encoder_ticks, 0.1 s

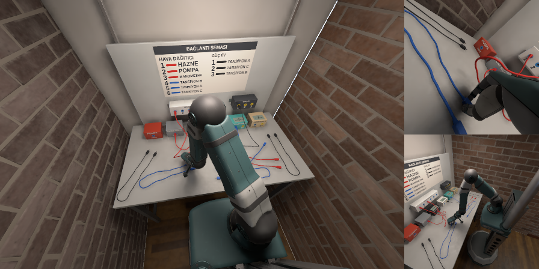R joints -27 43 134 -36 -7, 444 208 15, 7 -4 -100, 85 53 4, 3, tips 16 34 124, 16 59 125, 6 45 63. Torso joints 724. Base. Head -7 50. Camera 16 164 811, 64 -8 -77, -12 -99 0
1742,2535,3571,1638,1974,3,16,34,124,16,59,125,6,45,63,724,0,0,2048,1970,2618

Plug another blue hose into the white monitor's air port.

1730,2550,3589,1560,1838,0,17,44,121,17,49,122,6,45,63,724,0,0,2048,1970,2618
